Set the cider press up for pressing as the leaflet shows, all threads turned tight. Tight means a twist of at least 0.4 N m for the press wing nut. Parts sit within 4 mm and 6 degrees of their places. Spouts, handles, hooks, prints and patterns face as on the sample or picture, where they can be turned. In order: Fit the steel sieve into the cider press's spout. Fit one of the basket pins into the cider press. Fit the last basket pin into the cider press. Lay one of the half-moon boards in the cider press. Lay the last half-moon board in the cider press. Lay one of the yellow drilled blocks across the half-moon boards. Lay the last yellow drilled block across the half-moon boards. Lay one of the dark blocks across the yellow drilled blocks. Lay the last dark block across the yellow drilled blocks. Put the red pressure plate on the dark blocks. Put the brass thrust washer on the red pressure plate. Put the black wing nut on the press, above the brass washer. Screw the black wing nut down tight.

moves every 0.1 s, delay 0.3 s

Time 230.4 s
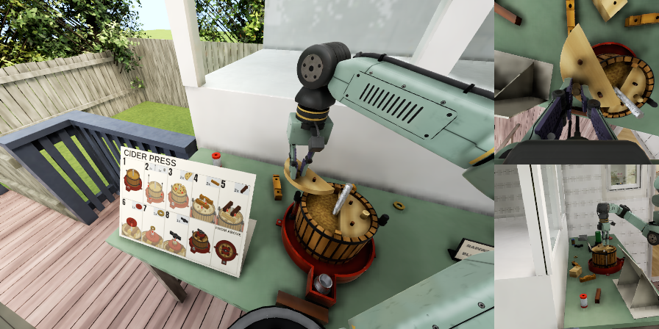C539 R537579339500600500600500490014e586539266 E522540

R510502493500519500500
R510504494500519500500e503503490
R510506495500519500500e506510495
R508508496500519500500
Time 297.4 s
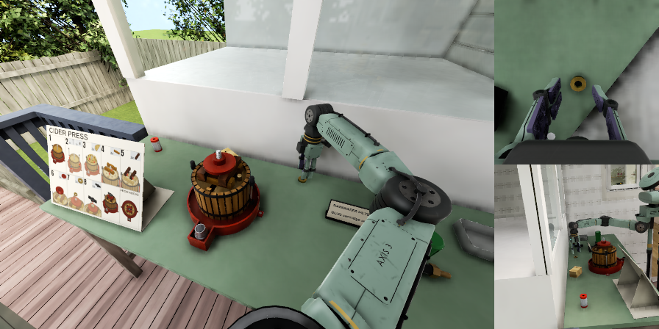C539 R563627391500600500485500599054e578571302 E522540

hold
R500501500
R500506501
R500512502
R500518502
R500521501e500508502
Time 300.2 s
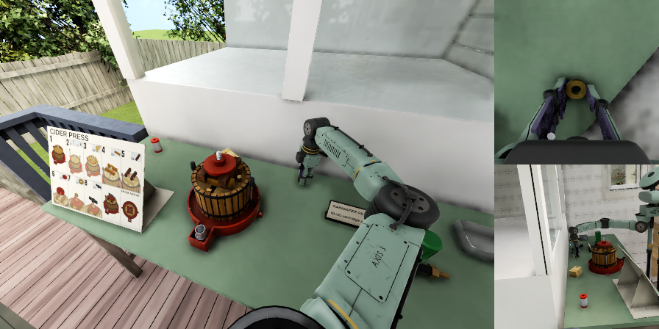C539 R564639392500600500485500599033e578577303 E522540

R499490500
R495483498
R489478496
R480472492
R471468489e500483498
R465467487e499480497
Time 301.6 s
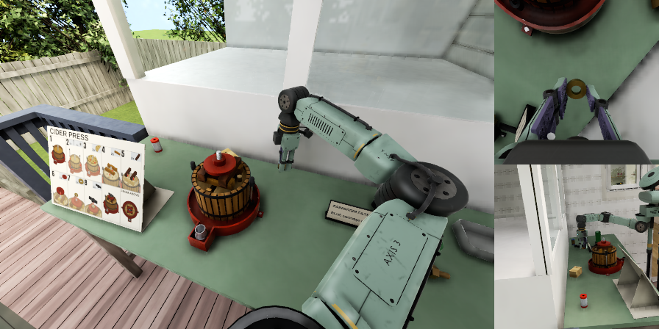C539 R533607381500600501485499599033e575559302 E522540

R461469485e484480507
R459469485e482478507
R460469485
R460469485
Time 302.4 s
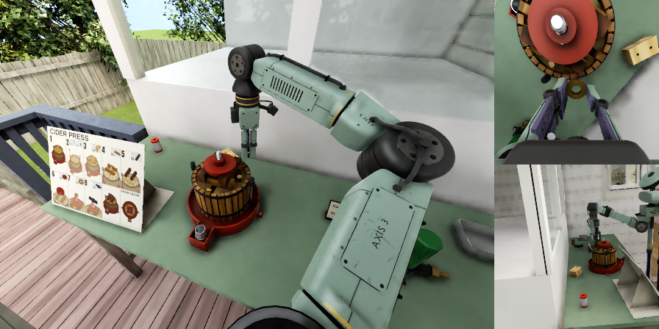C539 R501582368500600501485500599033e563545308 E522540

R475494491e487494505
R484503494
R492509497
hold
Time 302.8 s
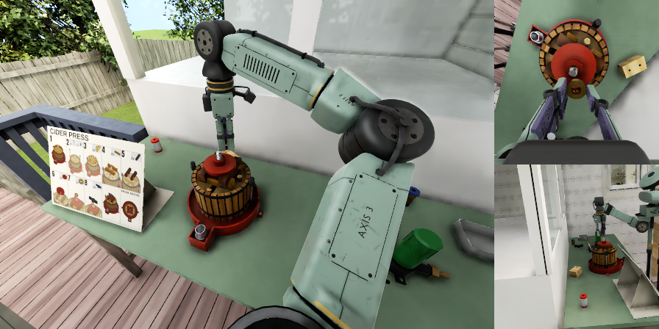C539 R484572362500600500485500599033e553538311 E522540

R500503500
R500500500
hold
R500500500
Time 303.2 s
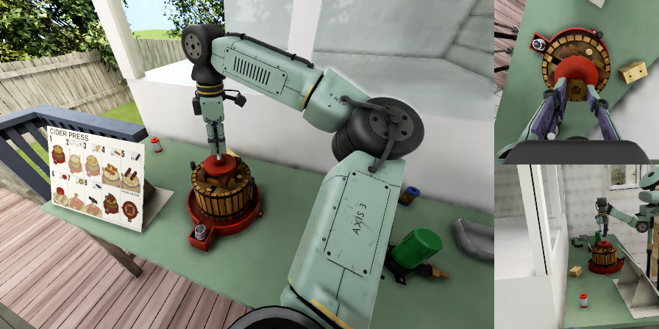C539 R481574361500600500485500599033e552538312 E522540

R500503500
R500505500
R500507500
R500509500
R501512500
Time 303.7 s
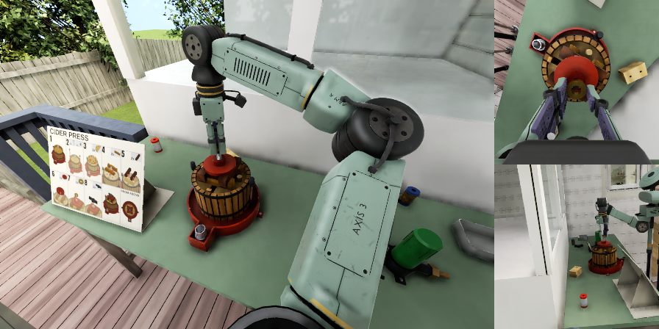C539 R481575361500600500485500599033e553539312 E522540

R500514500500501500500
R500512500
R500508500
hold
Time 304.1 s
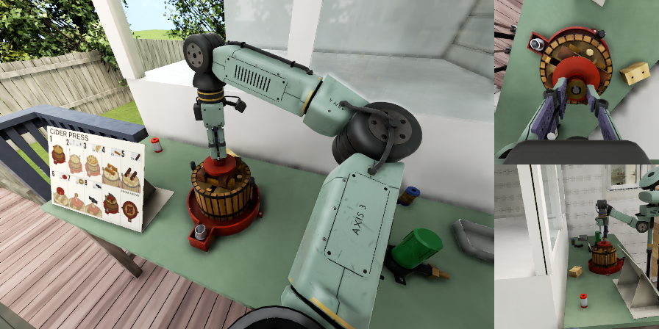C539 R481579361500600500485500599033e554541313 E522540

hold
hold
R500501500500500500519
hold
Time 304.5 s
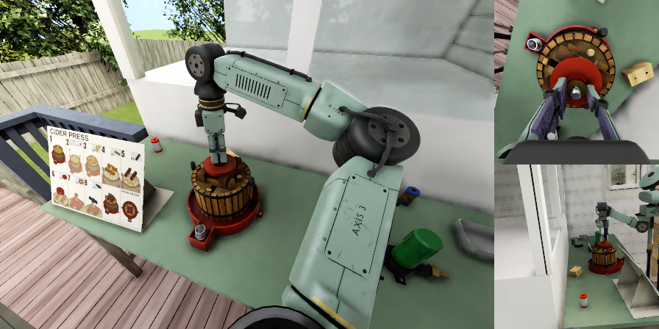C539 R481582361500600500486500599033e554542313 E522540

hold
hold
hold
hold
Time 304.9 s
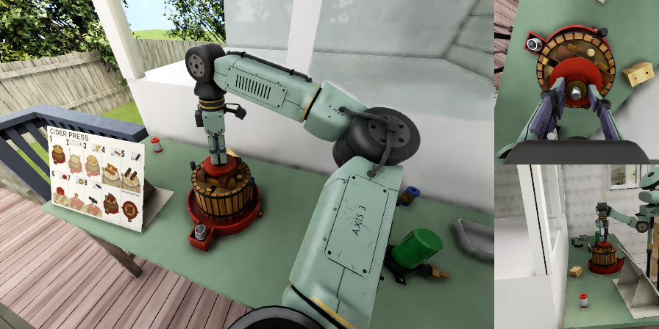C539 R481582361500600500486500599043e554543313 E522540

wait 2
R500494500e498494498
R501488500e497491497
R502482500
R506481500500501500500
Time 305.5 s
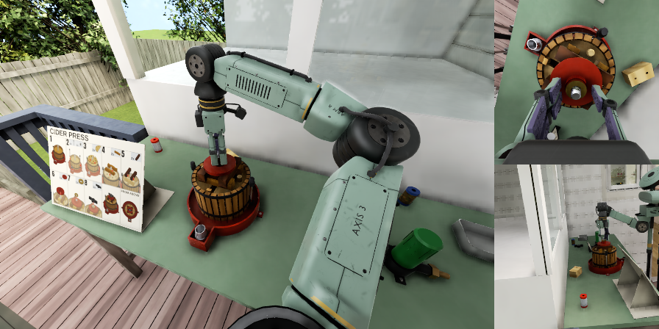C539 R481582361500600500486500599052e554543313 E522540

R516489500500506500500
R527498499500511500504
R537506499500515500500e525500481
R544512499500518500500e529501477
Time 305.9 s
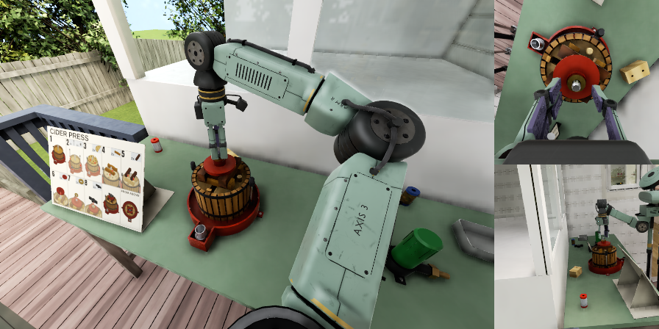C539 R482576361500600500486500599052e554539311 E522540

R547515499500519500500e529504476
R547516499499519500500e528507476
R546516499499519500500e525507477
R545516500500520500500e523506476
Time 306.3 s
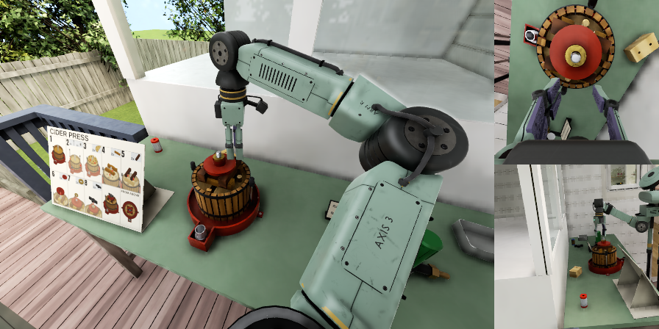C539 R497577361500600501507499600056e563540304 E522540

R546517499500520499500e522507476
R547517499500520499500e520507476
R548517499500520500500e518507477
R548517499500520500500e517507476
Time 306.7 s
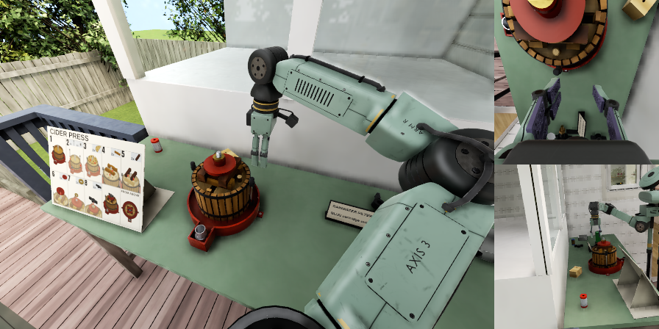C539 R519585360500600500539500592056e577543291 E522540

R546516499500519500500e514507479
R547517500500520500500e513507480
R546517500500519500500e511507482
R546516499500519499500e510507483
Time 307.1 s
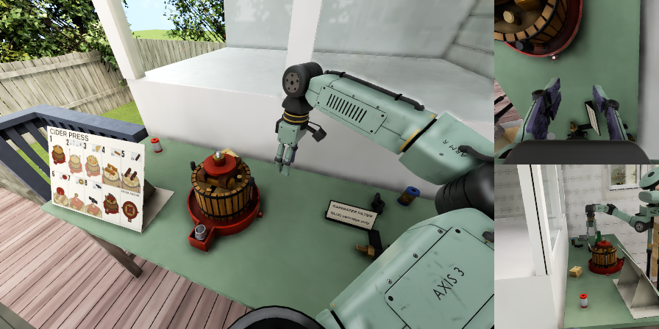C539 R537592360500600500561500579056e583546283 E522540

R546516499500520499500e509508485
R548517499500520500500e508507486
R547517499500520500500
R546517499500519499500
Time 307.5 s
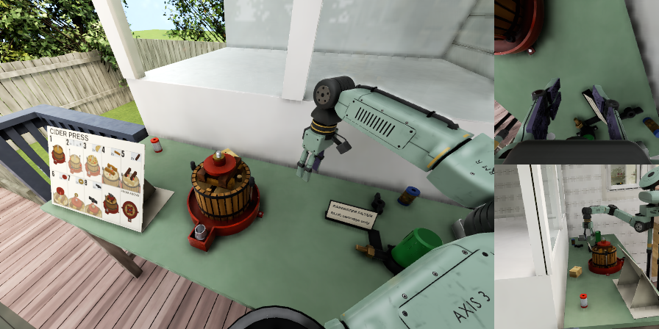C539 R559599359500600500583500555056e589550274 E522540

R546517499500519499500
R546517499500519500500e505509493
R546516499501520500500e504507495
R547517499500520499500e503508497
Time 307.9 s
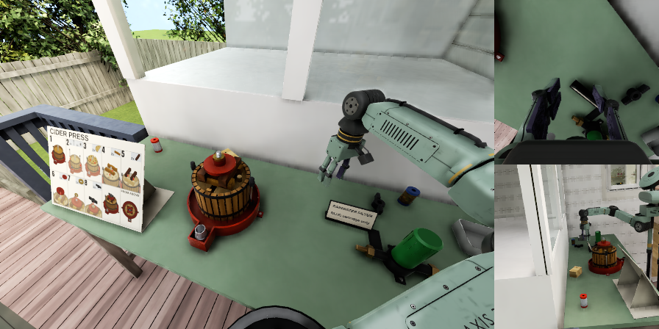C539 R577606359500600500595500532056e591553270 E522540

R547517499500520499500e502508501
R546516500500519499500
R547517500501520499500
R545517500501519500500
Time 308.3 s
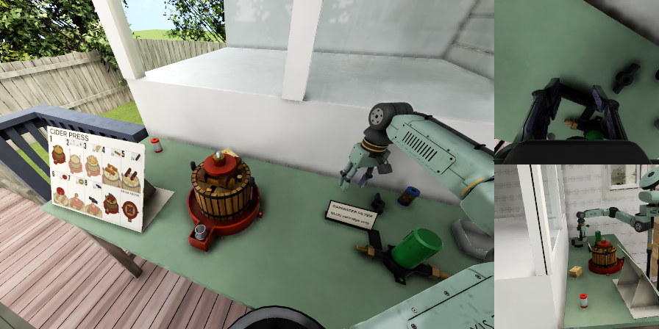C539 R597613358499600500600501503056e593557268 E522540

R542515499500517499500e499510509
R534512499500514499500e498506509
R525508500500509499500
R517506500
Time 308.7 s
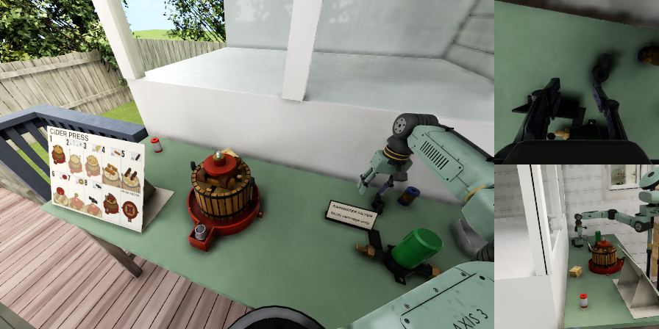C539 R619621358499600500596501471056e593563272 E522540

R508504501
hold
hold
R500499500
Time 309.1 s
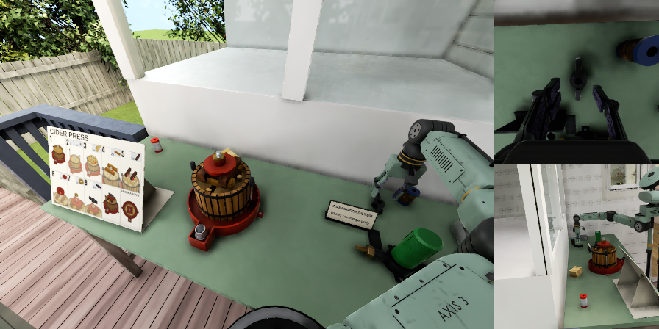C539 R629625358500600500592500461056e593565275 E522540

R500499500500501500500
hold
R500502500
R500507500
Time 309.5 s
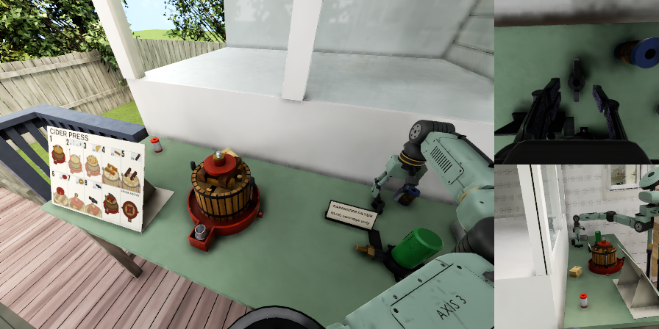C539 R629625358500600500592500461056e593565275 E522540

R499514499
R499520499
R500522499
R500520500
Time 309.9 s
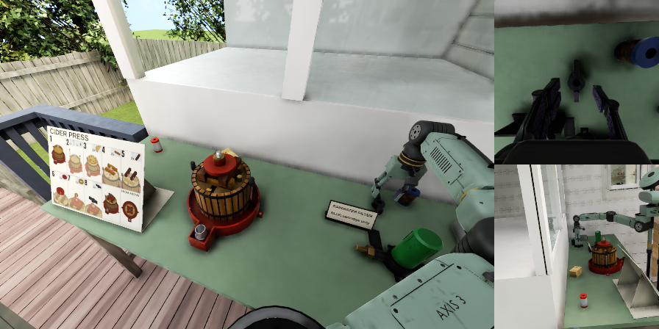C539 R629626358500600500592500461056e593566275 E522540

R500515500
R499511500e500501499
R500506500e500500500
R500502500
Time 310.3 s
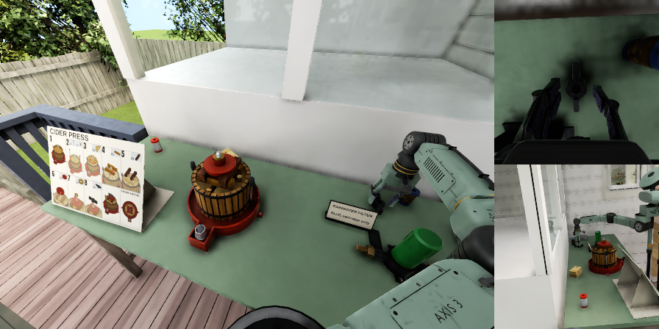C539 R629634357500600500592500461056e594570274 E522540

R500501500
hold
hold
R500500500500501500470
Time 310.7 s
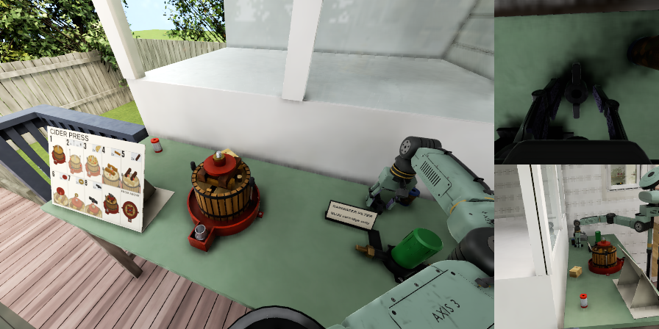C539 R629638357500600500592500461056e594572274 E522540

hold
hold
hold
hold
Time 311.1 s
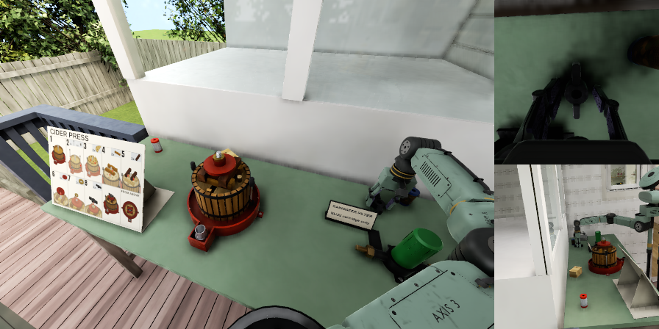C539 R629638357500600500592500460054e594572274 E522540

hold
hold
hold
hold
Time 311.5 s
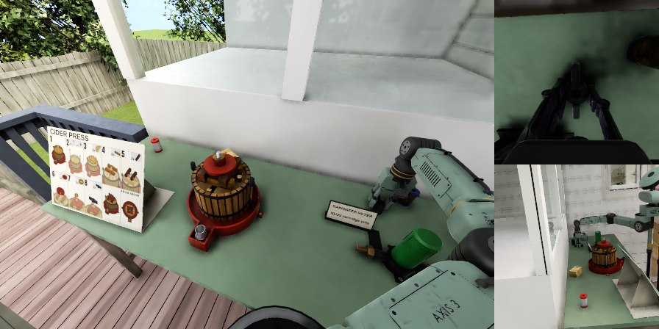C539 R629638357500600500592500460036e594572274 E522540

hold
R500494500
R499488500500499500500
R498479500500496500500
R495472500500493500500
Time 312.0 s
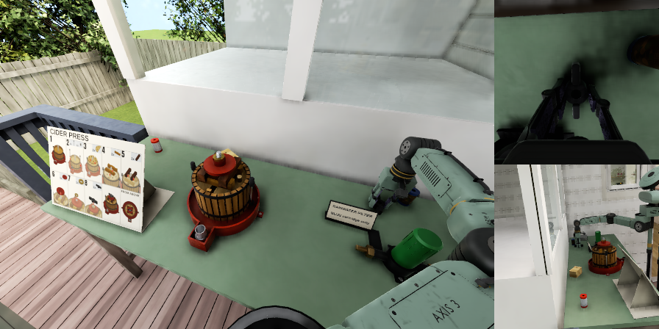C539 R629638357500600500592500460036e594572274 E522540

R487467500500489500500e498480495
R477464501500486500500
R467465501500483500500
R460469501500482501500
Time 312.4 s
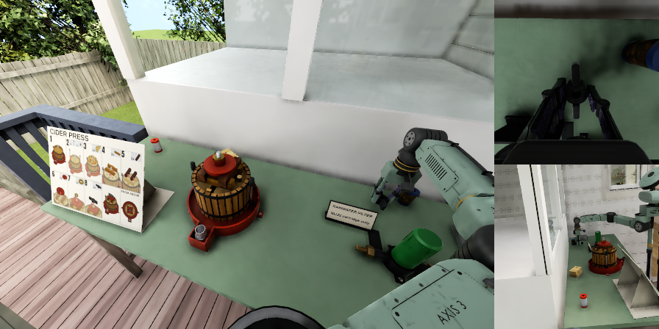C539 R627629357500600500594500466036e594568274 E522540

R454473501500481501500e498482491
R453477501500481500500e498484494
R452480501500481500500e497486497
R451481501499481501500e496488500
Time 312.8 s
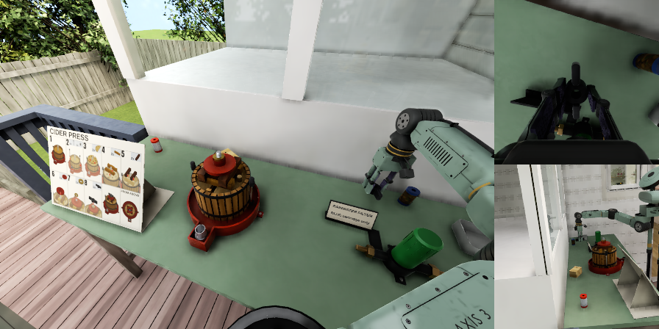C539 R612615358500600500600500491036e593560270 E522540

R450482501499481501500e496490502
R450481501500481501500e496491504
R450481501500481501500e495491506
R452481501500481501500e494491509
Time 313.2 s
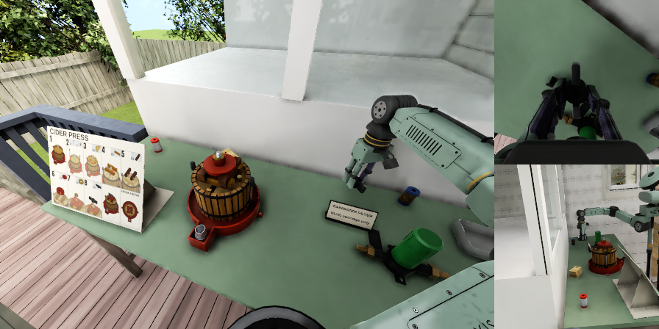C539 R592607358500600500598500519036e592554268 E522540

R452481502500481500500e493491511
R451482502500481500500e491490514
R451482501500482500500e490490515
R451481501500482501500e490492517
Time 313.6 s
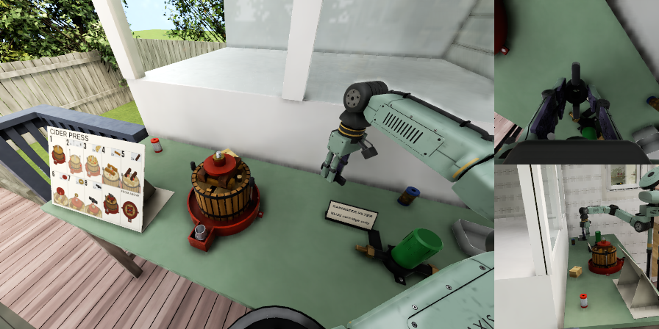C539 R571599359500600500589500546036e590550270 E522540

R452481501499481501500e489493519
R452482501499481500500e487492520
R451482501500482500500e485492521
R452482501500482500500e484492521
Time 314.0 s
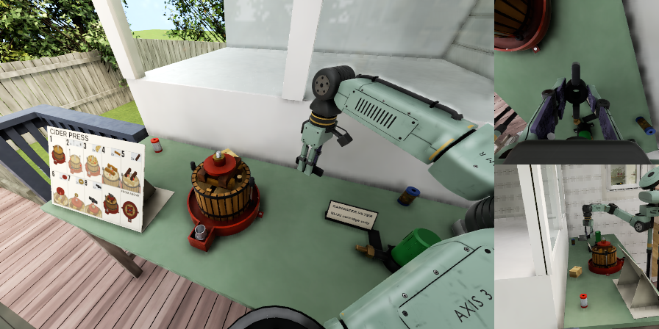C539 R550591359500600500573500568036e586546277 E522540

R452482501500481501500e482492523
R450481501500481501500e480492524
R452481501500482500500e478492524
R452481501500482500500e475492525
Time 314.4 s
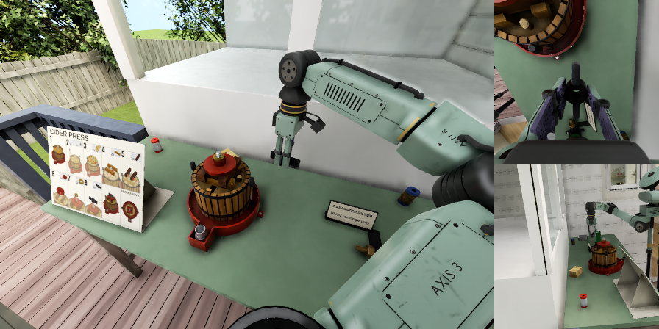C539 R529584360500600500551500586036e580542286 E522540

R450481501500481500500e473492525
R450482501500481500500e471492524
R451484501500481500500e470494523
R454487501500482501500e470496522
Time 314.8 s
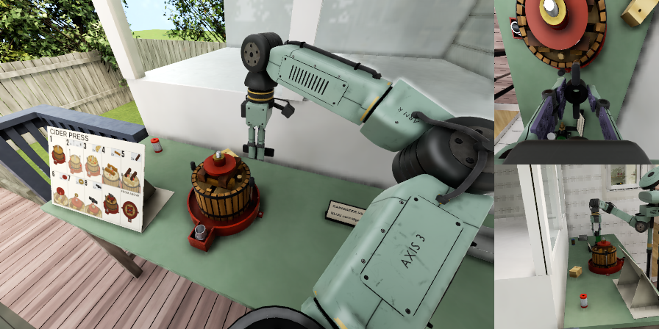C539 R506575360501600500523500597036e567538299 E522540

R460493501500485501500e475498518
R469499501501489500500e480500514
R481505500501494500500e489502509
R490508500500497501500e496504505
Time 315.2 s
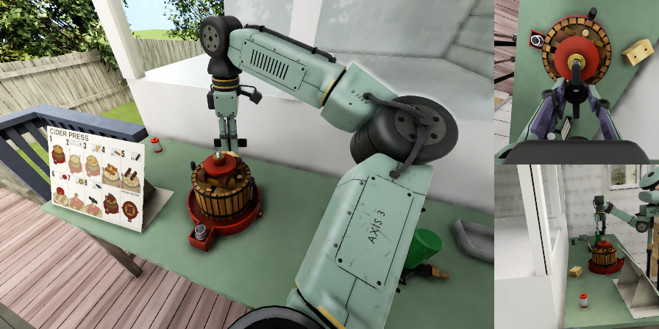C539 R488570361500600499499501600036e557536306 E522540

R496505500
R499502500500500500500
hold
hold
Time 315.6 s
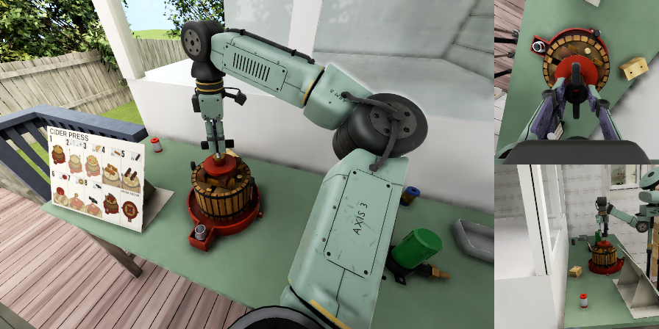C539 R481573361500600500491500600036e552537311 E522540

R500501500
R501503500
R501504500
R500504500500501500500
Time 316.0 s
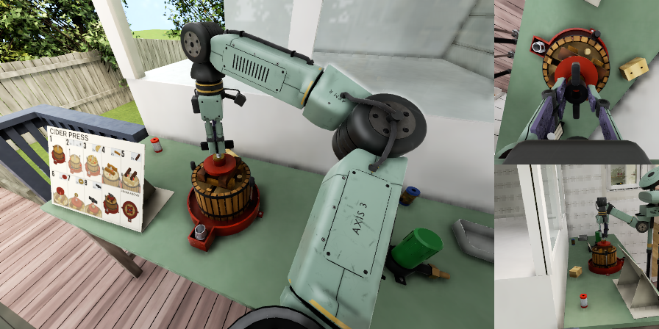C539 R481573361500600500491500600036e552537311 E522540

R500502500500504500500
R500500500500511500500
R500500500500527500500e501503502
R500500500500543500500
